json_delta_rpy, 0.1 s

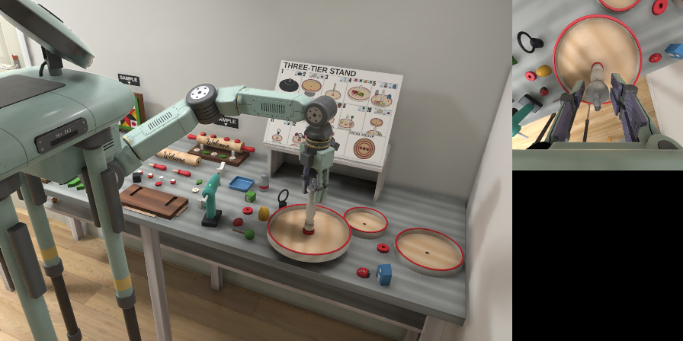R 471 -554 189, 0 0 -100, -43 -90 0, 44. Base. Camera -504 -819 816, 79 36 -49, 42 -91 1

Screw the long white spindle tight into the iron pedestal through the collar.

{"arm": {"position": {"x": -0.3, "y": -0.1, "z": -0.3}, "rotation": {"roll": 0.0, "pitch": -0.1, "yaw": 11.5}}}
